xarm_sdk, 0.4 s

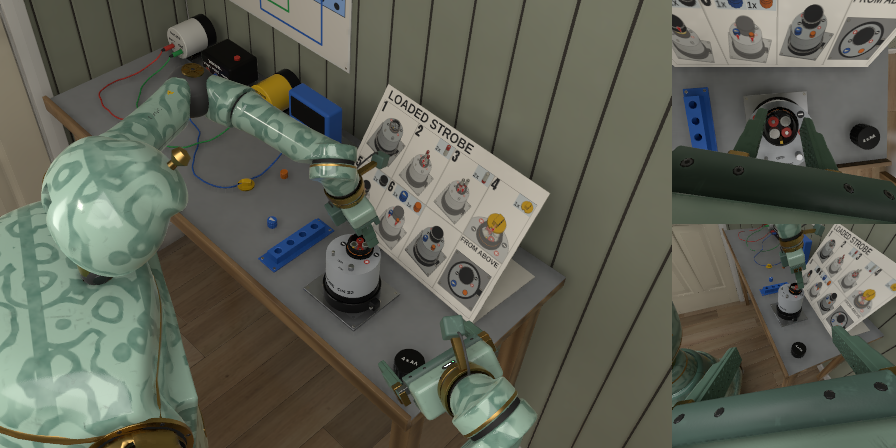R 459 -114 325, 4 85 -53, 96 12 26, 110. L 531 256 161, 33 3 -94, 11 -99 0, 41. Base. Camera 127 -622 1186, 25 64 -72, 94 -35 1
right.set_servo_cartesian([459.4, -114.1, 325.5, 153.6, -54.0, 118.8])
right.set_gripper_position(850)
left.set_servo_cartesian([530.9, 255.7, 160.6, 179.7, -19.4, 6.2])
left.set_gripper_position(317)
base.move(0.0, 0.0, 0.0)

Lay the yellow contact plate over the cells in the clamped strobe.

right.set_servo_cartesian([459.0, -113.6, 325.7, 153.5, -54.0, 118.8])
left.set_servo_cartesian([505.7, 320.0, 169.7, 179.6, -19.7, 2.3])
base.move(0.0, 0.1, 0.0)
